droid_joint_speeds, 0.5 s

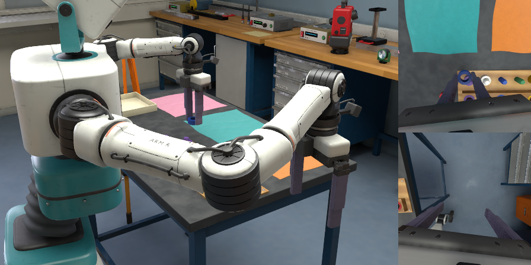R joints 86 58 -73 92 -92 104 -147, 485 -355 115, 0 0 -100, 0 -100 0, 128. L joints 82 60 -77 98 -93 97 56, 470 334 64, 0 0 -100, 32 -95 0, 40. Torso joints 352. Base. Camera -26 -1048 628, 32 86 -39, 93 -35 -2

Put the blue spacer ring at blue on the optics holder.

[0.00, 0.00, 0.00, 0.00, 0.00, 0.00, 0.00, 0.00, 0.03, -0.36, -0.04, 0.15, 0.00, 0.00, 0.56, 0.73, 0.001, 0.000, 0.000, 0.000]
